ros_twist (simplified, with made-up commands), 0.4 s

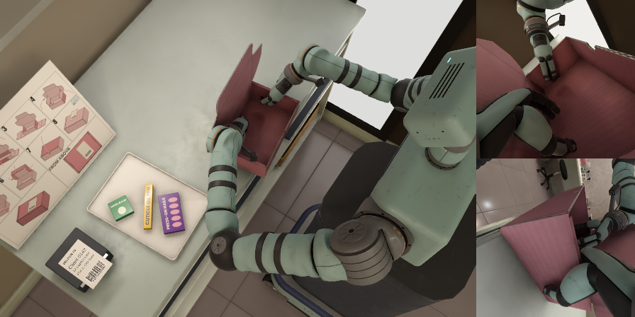R 486 -135 847, 51 0 -86, 0 100 1, 4, tips 12 31 103, 21 46 104, 4 49 105. L 470 22 852, -1 -6 -100, -33 94 -5, 45, tips 13 -10 105, 18 -68 105, 3 -68 105. Base. Camera 136 558 2162, 21 -33 -92, -82 -58 2

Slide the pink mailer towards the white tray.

right_twist: {linear: {x: -0.001, y: 0.001, z: 0.001}, angular: {x: 0.00, y: 0.00, z: 0.00}}
right_gripper: {position: 0.000}
right_thumb: {thumb_x: 0.001, thumb_y: 0.003, thumb_z: -0.002}
right_index: {index_x: 0.000, index_y: 0.000, index_z: 0.000}
right_middle: {middle_x: 0.000, middle_y: 0.000, middle_z: 0.000}
left_twist: {linear: {x: 0.000, y: 0.001, z: 0.000}, angular: {x: 0.00, y: 0.00, z: 0.00}}
left_gripper: {position: 0.045}
left_thumb: {thumb_x: 0.000, thumb_y: 0.000, thumb_z: 0.000}
left_index: {index_x: 0.000, index_y: 0.000, index_z: 0.000}
left_middle: {middle_x: 0.000, middle_y: 0.000, middle_z: 0.000}
cmd_vel: {linear: {x: 0.083, y: 0.207}, angular: {z: 0.011}}
